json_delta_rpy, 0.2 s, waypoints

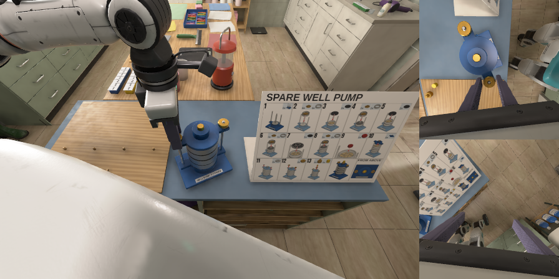R 361 -399 1201, 0 0 -100, -48 -88 0, 128. L 330 202 1026, 0 0 -100, -85 -52 0, 38. Base. Head 23 54. Camera 137 28 1360, 54 23 -81, 39 -92 0

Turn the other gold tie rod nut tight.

{"right": {"position": {"x": -0.1, "y": -0.1, "z": -0.5}}, "left": {"position": {"x": 0.0, "y": 0.0, "z": -0.4}, "rotation": {"roll": 0.0, "pitch": 0.0, "yaw": 27.5}}, "head": {"pan": -0.1, "tilt": -0.1}}
